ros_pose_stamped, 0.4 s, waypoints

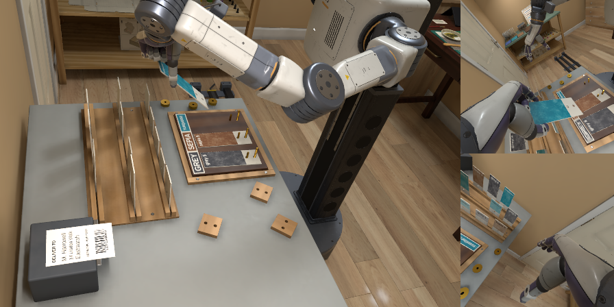R 520 -115 192, 0 0 -100, 100 0 0, 96, tips 15 -12 123, 21 106 124, 4 106 125, -13 107 122, -28 104 102. L 614 189 247, -16 1 -99, 2 100 0, 33, tips 15 -13 124, 15 -78 126, 6 -45 66, -10 -41 59, -22 -40 53. Camera 799 936 731, -33 -67 -67, -94 29 17
right_pose: {position: {x: 0.5196, y: -0.1148, z: 0.1920}, orientation: {x: -0.707, y: -0.707, z: 0.000, w: 0.000}}
right_gripper: {position: 0.0960}
right_thumb: {thumb_x: 0.0149, thumb_y: -0.0120, thumb_z: 0.1231}
right_index: {index_x: 0.0211, index_y: 0.1056, index_z: 0.1242}
right_middle: {middle_x: 0.0039, middle_y: 0.1063, middle_z: 0.1253}
right_ring: {ring_x: -0.0125, ring_y: 0.1067, ring_z: 0.1216}
right_little: {little_x: -0.0281, little_y: 0.1044, little_z: 0.1022}
left_pose: {position: {x: 0.6142, y: 0.1889, z: 0.2466}, orientation: {x: -0.008, y: -0.997, z: -0.002, w: 0.081}}
left_gripper: {position: 0.0333}
left_thumb: {thumb_x: 0.0149, thumb_y: -0.0130, thumb_z: 0.1244}
left_index: {index_x: 0.0150, index_y: -0.0780, index_z: 0.1256}
left_middle: {middle_x: 0.0063, middle_y: -0.0445, middle_z: 0.0663}
left_ring: {ring_x: -0.0104, ring_y: -0.0414, ring_z: 0.0590}
left_little: {little_x: -0.0218, little_y: -0.0404, little_z: 0.0535}

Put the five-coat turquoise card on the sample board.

right_pose: {position: {x: 0.5198, y: -0.1146, z: 0.1920}, orientation: {x: -0.707, y: -0.707, z: 0.000, w: 0.000}}
left_pose: {position: {x: 0.5322, y: 0.1156, z: 0.1489}, orientation: {x: -0.010, y: -0.954, z: 0.001, w: 0.298}}
left_gripper: {position: 0.0187}
left_thumb: {thumb_x: 0.0151, thumb_y: -0.0194, thumb_z: 0.1236}
left_index: {index_x: 0.0150, index_y: -0.0722, index_z: 0.1246}
left_middle: {middle_x: 0.0063, middle_y: -0.0446, middle_z: 0.0662}
left_ring: {ring_x: -0.0106, ring_y: -0.0417, ring_z: 0.0589}
left_little: {little_x: -0.0214, little_y: -0.0403, little_z: 0.0533}
